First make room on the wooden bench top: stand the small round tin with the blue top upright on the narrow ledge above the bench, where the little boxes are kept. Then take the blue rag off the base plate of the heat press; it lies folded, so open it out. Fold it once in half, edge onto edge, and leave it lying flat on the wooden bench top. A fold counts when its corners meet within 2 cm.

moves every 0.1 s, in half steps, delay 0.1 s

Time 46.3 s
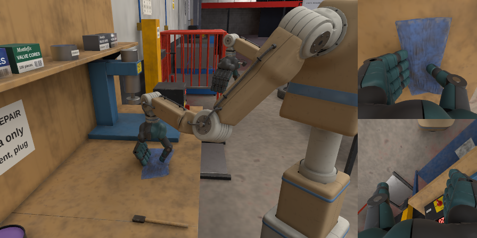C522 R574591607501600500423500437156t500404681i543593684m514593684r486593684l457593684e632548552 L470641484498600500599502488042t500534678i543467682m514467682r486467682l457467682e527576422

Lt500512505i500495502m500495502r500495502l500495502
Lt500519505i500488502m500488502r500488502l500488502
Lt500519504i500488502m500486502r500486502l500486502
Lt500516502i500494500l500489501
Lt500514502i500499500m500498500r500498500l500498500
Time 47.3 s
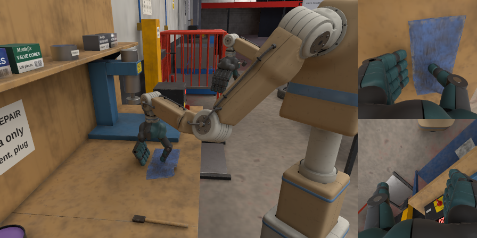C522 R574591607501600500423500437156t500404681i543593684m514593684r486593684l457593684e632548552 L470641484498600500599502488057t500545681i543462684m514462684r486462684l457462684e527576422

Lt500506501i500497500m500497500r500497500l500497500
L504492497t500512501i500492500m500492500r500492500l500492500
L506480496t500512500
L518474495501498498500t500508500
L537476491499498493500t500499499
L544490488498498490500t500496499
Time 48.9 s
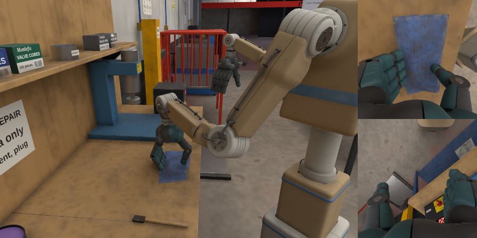C522 R574591607501600500423500437156t500404681i543593684m514593684r486593684l457593684e632548552 L493641475506600499599494490070t500550680i543454684m514454684r486454684l457454684e538584410

L565500471
L566500469
L566500469499502497500
L566500469
L566500469
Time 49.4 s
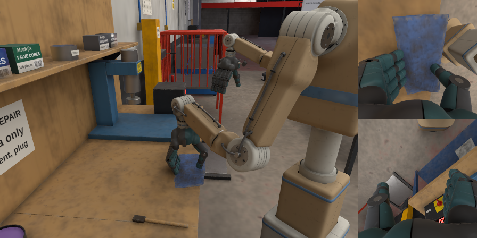C522 R574591607501600500423500437156t500404681i543593684m514593684r486593684l457593684e632548552 L510640467507600499599493489070t500550680i543454683m514454683r486454683l457454683e551590402

L566500469500500496500
L565500471
L557500474
L545500480l500499500
L528502487
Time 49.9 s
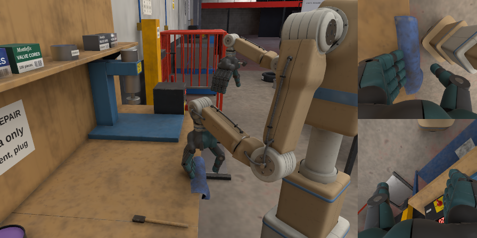C522 R575591607501600500423500437156t500404681i543593684m514593684r486593684l457593684e632548552 L526640460507600499599493489070t500550680i543454683m514454683r486454683l457454683e568593396

hold
hold
hold
hold
hold
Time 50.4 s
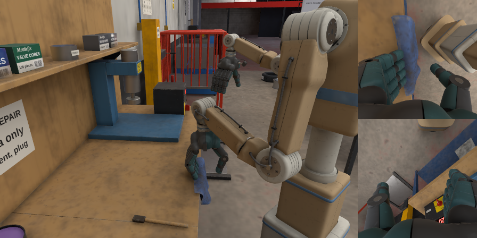C522 R574591607501600500423500437156t500404681i543593684m514593684r486593684l457593684e632548552 L528640459508600499599492489070t500550680i543454683m514454683r486454683l457454683e572594396

hold
hold
hold
hold
hold
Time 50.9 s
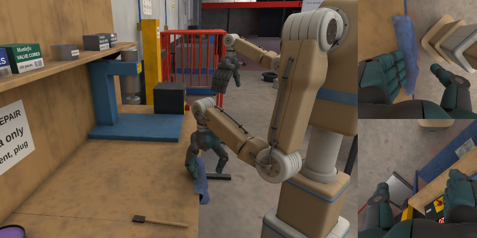C522 R575591607501600500423500437156t500404681i543593684m514593684r486593684l457593684e632548552 L528640459508600499599492489070t500550680i543454683m514454683r486454683l457454683e572594396

hold
hold
hold
L485502499
L466502502502500501500
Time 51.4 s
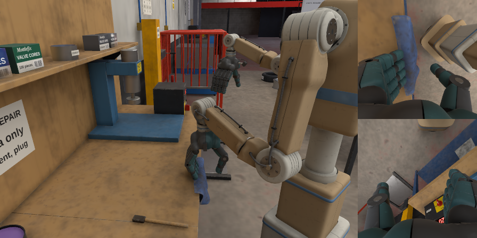C522 R575591607501600500423500437156t500404681i543593684m514593684r486593684l457593684e632548552 L528640459508600499599492489070t500550680i543454683m514454683r486454683l457454683e572594396

L449502504i500499500m500499500r500499500l500498500
L440502505
L431500505
L429500506i500499500m500499500
L429500506
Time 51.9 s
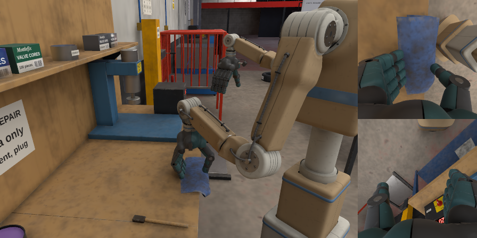C522 R574591607501600500423500437156t500404681i543593684m514593684r486593684l457593684e632548552 L510641461507600499599493489070t500550680i543454683m514454683r486454683l457454683e553589395

L429500506
L427500505
L429500506l500497500
L440500505l500497501
L454498504
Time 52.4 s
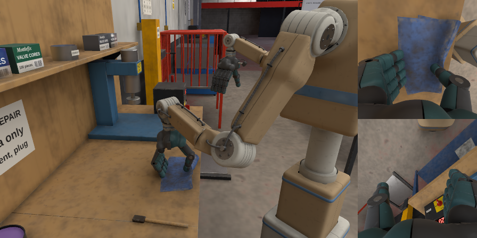C522 R574591607501600500423500437156t500404681i543593684m514593684r486593684l457593684e632548552 L491641463507600499599493489070t500550680i543454683m514454683r486454683l457454683e537583398

L475498501
Li500499501l500497501
hold
hold
L503488499t500494500i500506500m500506500r500506500l500505500
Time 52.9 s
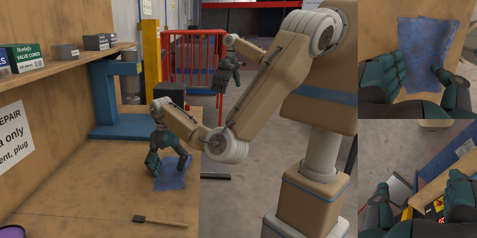C522 R574591607501600500423500437156t500404681i543593684m514593684r486593684l457593684e632548552 L488641463507600499599493489070t500550680i543453684m514453684r486453684l457453684e535581399

L502476501500502500500t500489500i500511500m500511500r500511500l500511500
L498476508500504500500t500488500i500512500m500512500r500512500l500512500
L495486515501504498500t500495500i500502500m500502500r500502500l500502500
L494498517500504496500t500485497i500506499m500506499r500506499l500506499
L497508512499504497500t500497500i500504500m500504500r500504500l500504500
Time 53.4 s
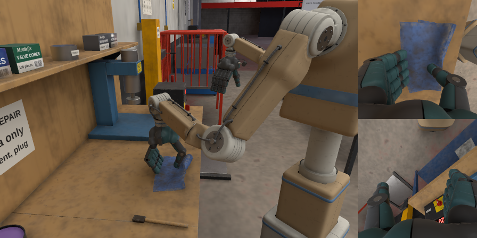C522 R574591607501600500423500437156t500404681i543593684m514593684r486593684l457593684e632548552 L486638466508600499599492487052t500540680i543463684m514463684r486463684l457463684e533580400

L499512506499502497500t500494499i500504499m500504499r500504499l500504499
L504514500t500486497i500508499m500508499r500508499l500508499
L521508497t500498500i500501500m500501500r500501500l500501500
L542500496t500503502m500499501r500499501
L559500493500498500500i500497501l500497501
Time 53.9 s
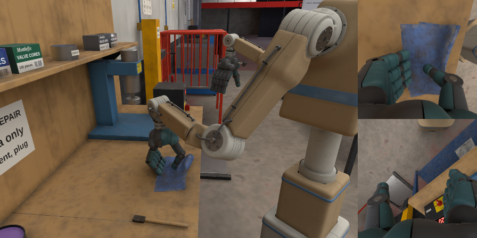C522 R574591607501600500423500437156t500404681i543593684m514593684r486593684l457593684e632548552 L489641467510600498598490486036t500531679i543469683m514469683r486469683l457469683e535582403

L568500493m500497501r500497501
L572500492
L574502493499498497500t500502500
L574502493
L573502491499498497500
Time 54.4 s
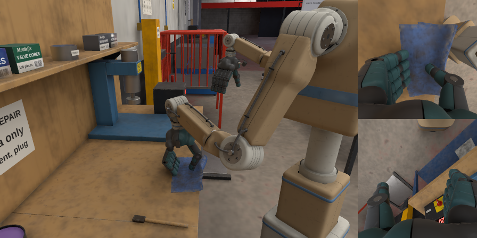C522 R574591607501600500423500437156t500404681i543593684m514593684r486593684l457593684e632548552 L506640465509600499599491487043t500535681i543467684m514467684r486467684l457467684e546587399

L573502491
L572502492499498497500
L563502493
L552502494499498497500
L530502497
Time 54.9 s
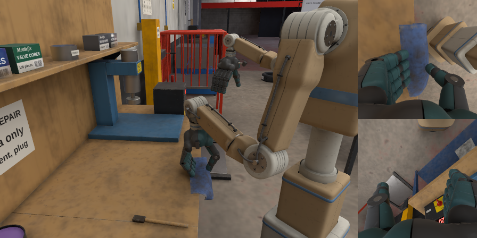C522 R575591607501600500423500437156t500404681i543593684m514593684r486593684l457593684e632548552 L523640463509600499599491488043t500536681i543467684m514467684r486467684l457467684e564593399

hold
hold
Lm500499500r500499500
Lr500500499
Lr500500499
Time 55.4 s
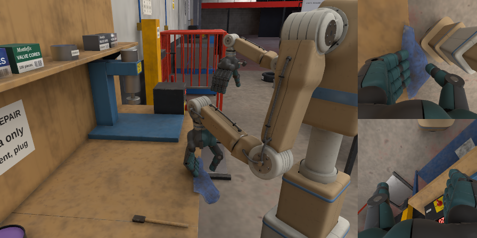C522 R574591607501600500423500437156t500404681i543593684m514593684r486593684l457593684e632548552 L525640464509600499599490489043t500536681i543467684m514467684r486467684l457467684e567594400

Lr500499500
Lr500500501
Lr500500501
Lr500500501
Lr500499500
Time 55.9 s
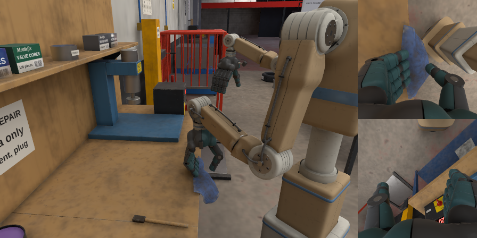C522 R575591607501600500423500437156t500404681i543593684m514593684r486593684l457593684e632548552 L525640464510600499599490489043t500536681i543467684m514467684r486467684l457467684e567594400

Lr500499500
Lr500499500
Lr500499500
Lr500499500
Lr500499500
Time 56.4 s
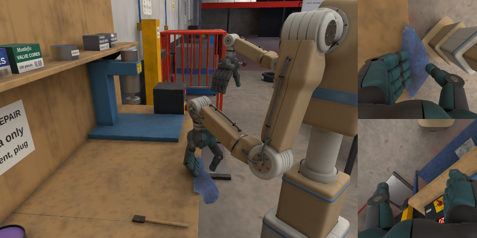C522 R575591607501600500423500437156t500404681i543593684m514593684r486593684l457593684e632548552 L525641464510600499599490489043t500536681i543467683m514467683r486467683l457467683e567594400

Lr500499500
Lr500499500
Lr500499500
Lr500499500
Lr500499500
L490502497r500499500
L476502500r500499500
L463502502r500499500
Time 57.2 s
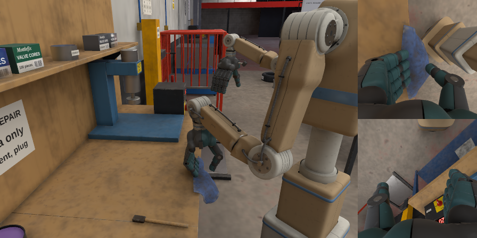C522 R575591607501600500423500437156t500404681i543593684m514593684r486593684l457593684e632548552 L524641464510600499599490489043t500536681i543468683m514468683r486468683l457468683e566593400

L457502502500500500500r500499500
L455502501
L457500502m500498501
L460500501i500499501m500497501
L464502501501500503500
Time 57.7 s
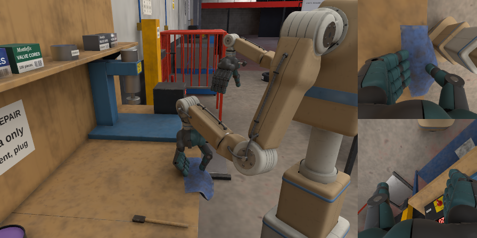C522 R574591607501600500423500437156t500404681i543593684m514593684r486593684l457593684e632548552 L513641465510600499599490489042t500536681i543468683m514468683r486468683l457468683e554590399

L479502499i500498501
hold
hold
Lm500497501
Lr500498501
